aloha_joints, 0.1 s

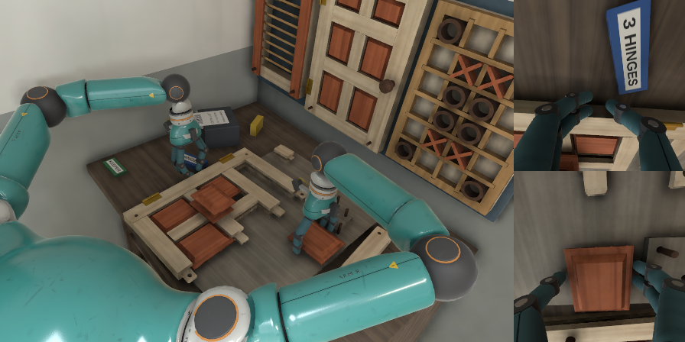R joints 127 89 -93 114 106 -84 74, 465 -290 29, -1 -1 -100, 91 -42 0, 96, tips 0 -58 146, 12 56 147, -12 56 147. L joints 120 55 -79 83 -69 84 33, 558 81 35, -8 -20 -98, 93 -38 0, 18, tips 0 18 146, 12 -17 147, -12 -17 147. Torso joints 371. Base. Camera -165 -346 742, 72 24 -65, 36 -93 6
[2.102, 0.953, -1.373, 1.455, -1.209, 1.472, 0.575, 0.14, 0.000, 0.018, 0.146, 0.012, -0.017, 0.147, -0.012, -0.017, 0.147, 2.224, 1.561, -1.629, 1.991, 1.847, -1.465, 1.297, 0.76, 0.000, -0.058, 0.146, 0.012, 0.056, 0.147, -0.012, 0.056, 0.147, 0.371, 0.000, 0.000, 0.000]

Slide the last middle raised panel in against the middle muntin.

[2.102, 0.953, -1.373, 1.456, -1.209, 1.471, 0.576, 0.14, 0.000, 0.018, 0.145, 0.012, -0.018, 0.147, -0.012, -0.017, 0.147, 2.224, 1.561, -1.629, 1.991, 1.847, -1.465, 1.296, 0.69, 0.000, -0.052, 0.146, 0.012, 0.052, 0.147, -0.012, 0.052, 0.147, 0.371, 0.000, 0.000, 0.000]
